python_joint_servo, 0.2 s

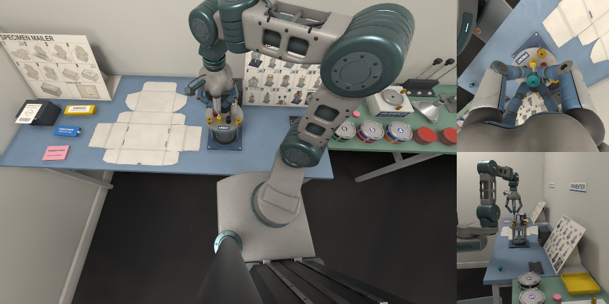R joints 27 -81 -3 108 0 75 55, 392 171 279, 0 0 -100, 100 -2 0, 29, tips 0 -23 155, 24 0 156, 0 24 156, -23 0 156. Torso joints 586. Base. Camera -1 160 754, 40 -2 -92, -6 -100 0
arm.servo_j([0.478, -1.410, -0.049, 1.887, 0.002, 1.304, 0.953])
arm.gripper.move(0.029)
arm.move_thumb(0.000, -0.023, 0.155)
arm.move_index(0.024, 0.000, 0.156)
arm.move_middle(0.000, 0.024, 0.156)
arm.move_ring(-0.023, 0.000, 0.156)
torso.move(0.586)
base.move(0.000, 0.000, 0.000)

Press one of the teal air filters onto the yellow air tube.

arm.servo_j([0.479, -1.410, -0.049, 1.887, 0.000, 1.303, 0.955])
arm.gripper.move(0.033)
arm.move_thumb(0.000, -0.026, 0.156)
arm.move_index(0.025, 0.000, 0.156)
arm.move_middle(0.000, 0.027, 0.157)
arm.move_ring(-0.027, 0.000, 0.157)
